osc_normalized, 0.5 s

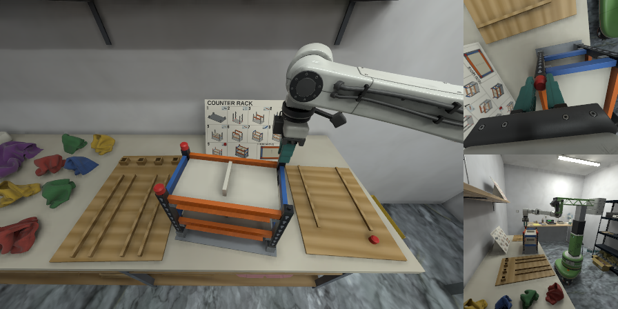R 858 46 280, 0 -1 -100, -99 16 -1, 23. Base. Head 0 43. Camera 526 195 590, 73 0 -68, 0 -100 0

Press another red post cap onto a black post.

[0.001, -0.001, 0.022, 0.000, 0.000, 0.000, 1.00, 0.000, 0.000, 0.000, 0.000, 0.000]
